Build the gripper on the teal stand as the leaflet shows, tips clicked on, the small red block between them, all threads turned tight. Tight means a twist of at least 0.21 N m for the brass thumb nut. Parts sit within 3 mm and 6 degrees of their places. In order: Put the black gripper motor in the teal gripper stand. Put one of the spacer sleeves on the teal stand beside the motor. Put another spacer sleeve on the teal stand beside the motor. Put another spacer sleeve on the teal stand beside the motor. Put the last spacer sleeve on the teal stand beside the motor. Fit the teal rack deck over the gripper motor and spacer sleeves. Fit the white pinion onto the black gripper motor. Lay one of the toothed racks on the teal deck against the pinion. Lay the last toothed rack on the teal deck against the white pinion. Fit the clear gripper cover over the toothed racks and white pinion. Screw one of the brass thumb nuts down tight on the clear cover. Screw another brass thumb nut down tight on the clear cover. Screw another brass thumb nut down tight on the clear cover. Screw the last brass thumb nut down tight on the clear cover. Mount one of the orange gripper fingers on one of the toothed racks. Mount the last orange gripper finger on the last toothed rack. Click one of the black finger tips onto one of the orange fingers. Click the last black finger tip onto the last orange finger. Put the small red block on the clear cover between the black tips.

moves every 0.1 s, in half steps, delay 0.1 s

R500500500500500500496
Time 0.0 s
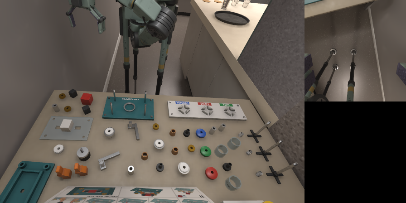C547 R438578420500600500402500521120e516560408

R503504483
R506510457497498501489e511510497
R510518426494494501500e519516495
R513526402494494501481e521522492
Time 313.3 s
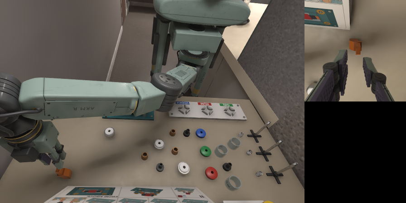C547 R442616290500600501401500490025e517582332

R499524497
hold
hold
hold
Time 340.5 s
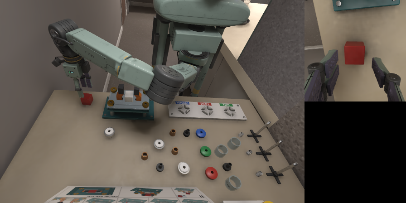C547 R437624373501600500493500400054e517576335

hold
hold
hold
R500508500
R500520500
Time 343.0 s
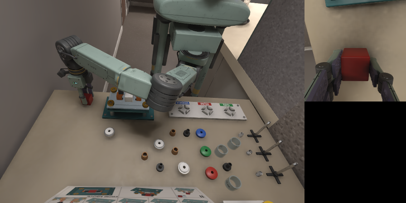C547 R437636373500600500493500400039e517582332

R502462501
R507434500
R517414496e515468507
R532404494500498500500
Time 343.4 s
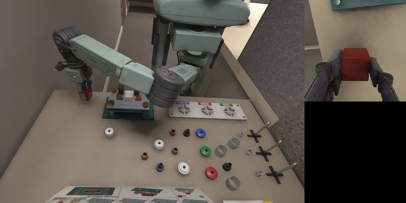C547 R438626373500600500493500400039e518578333

R550402491500496500500
R570412489500496500500
R586422487501496498500
R596436486501494498500
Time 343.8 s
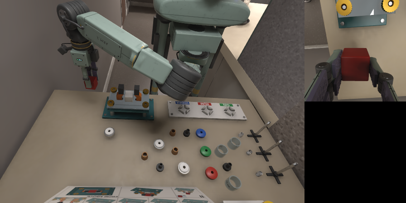C547 R450606371499600500495500400039e527570333

R599444484499494497500
R604448484499494497500
R604452484500494496500e582494489
R598458483502494497500
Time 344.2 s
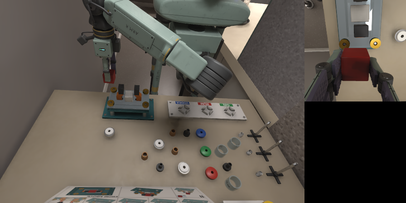C547 R471594368499600499499499400039e546565331

R582472485502494497500
R552498492
R520522498
R503524499
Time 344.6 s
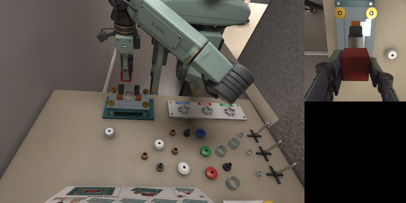C547 R486590365500600500503500400039e560566330

hold
hold
hold
R504514500
R509528501
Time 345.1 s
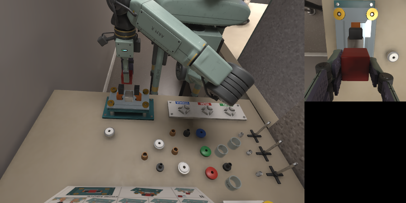C547 R486593365501600500503500400039e560567329

R510532499
R504526500
R500520500499500502500
R500514500
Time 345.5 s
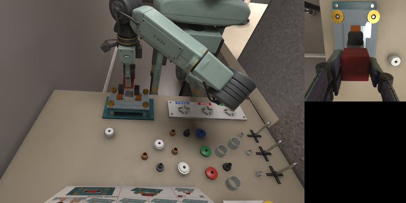C547 R488598365501600501503501400039e563570327

hold
R500502500
hold
hold
R500512500
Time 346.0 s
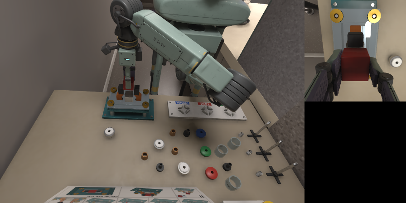C547 R487600365500600500503500400039e563571327

R500526500
R500536500
R500536500
R500528500
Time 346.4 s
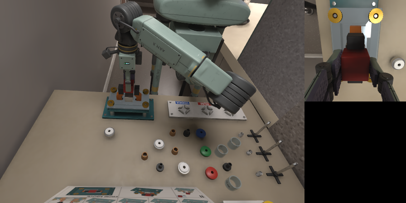C547 R487605365500600500503500400039e564573326

R500518500
R500510500
hold
hold
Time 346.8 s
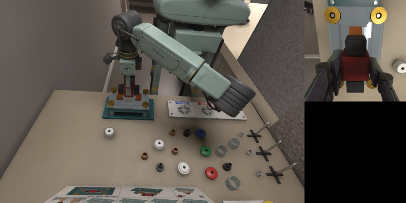C547 R487610365500600500503500400039e564575325

hold
R500498500500500500510
Re497506498
hold
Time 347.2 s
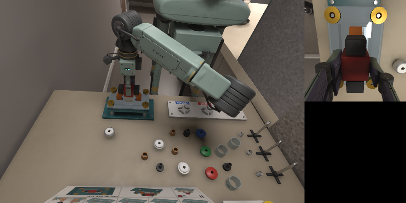C547 R487610365500600500503500400041e564575325

hold
R500488500
R500468500
R500440500
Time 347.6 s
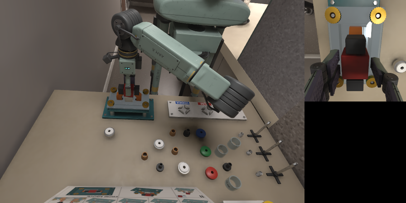C547 R487608365500600500503500400050e564575325

R500414500
R507408504500500500510
R517428510
R524454515501500498520
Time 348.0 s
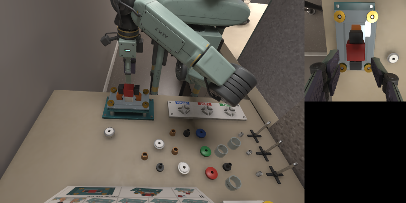C547 R488591366500600500503500400052e562568329

R527478517
R521494511
R511500505
hold
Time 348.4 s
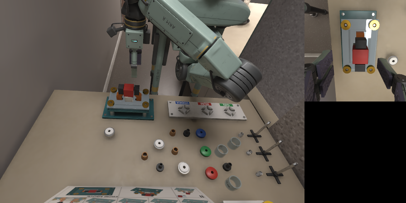C547 R493586369500600500503500400070e565565331

hold
hold
hold
hold
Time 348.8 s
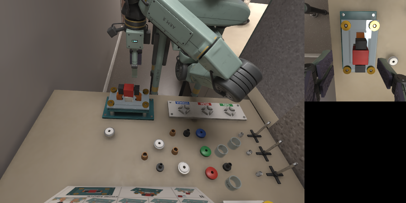C547 R493586369500600501503500400070e565565331

hold
hold
hold
hold
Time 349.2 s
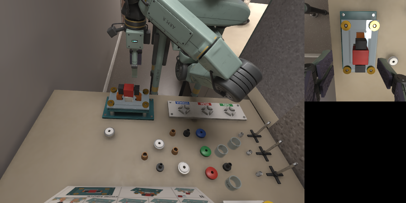C547 R493586369500600501503501400070e565565331

done
